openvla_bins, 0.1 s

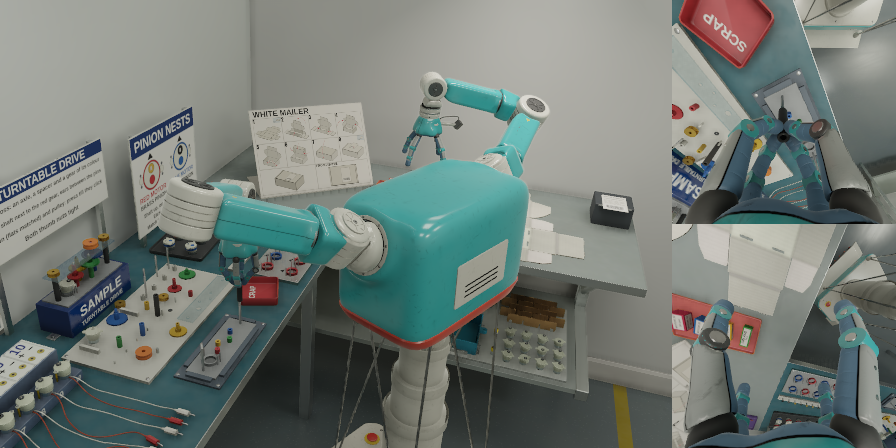R 261 -199 1877, -6 89 46, -71 28 -64, 126, tips 0 -73 123, 72 0 123, 0 72 123, -72 0 123. L -222 130 1455, -4 89 45, 100 3 1, 6, tips 0 9 122, 10 0 122, 0 -10 122, -10 0 122. Base. Camera 925, 5 -89 -46

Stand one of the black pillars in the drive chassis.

128 128 128 128 128 128 255 128 128 128 128 128 128 128 128 128 128 128 128 127 136 132 128 128 128 0 128 128 128 128 128 128 128 128 128 128 128 128 128 128 128
